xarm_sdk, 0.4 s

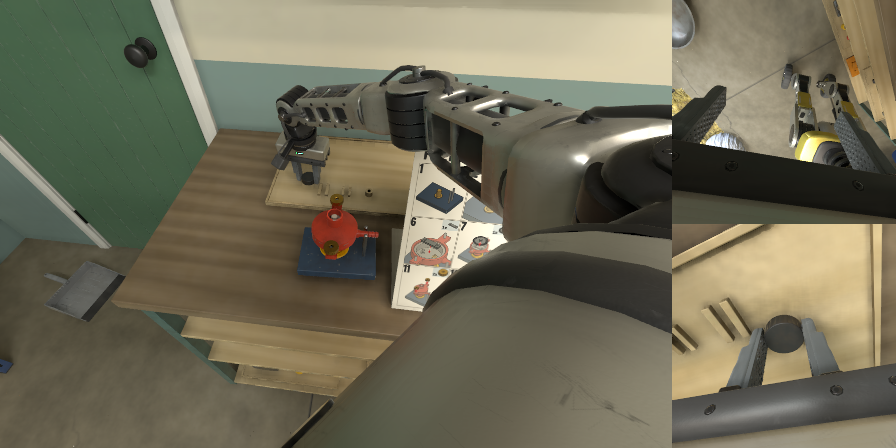R 582 -371 823, 8 -11 -99, 83 56 0, 36. L 292 278 1247, 0 0 -100, 0 -100 0, 110. Base. Head -41 51. Camera 98 -50 1340, 48 -41 -77, -65 -76 0
right.set_servo_cartesian([581.6, -371.0, 822.6, 179.9, 8.0, 124.2])
right.set_gripper_position(277)
left.set_servo_cartesian([292.4, 278.0, 1247.2, -180.0, 0.0, 0.0])
left.set_gripper_position(850)
base.move(0.0, 0.0, 0.0)
head.move(-40.5, 50.8)

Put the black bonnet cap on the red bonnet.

right.set_servo_cartesian([577.9, -369.2, 860.8, 179.9, 8.1, 124.2])
right.set_gripper_position(1)
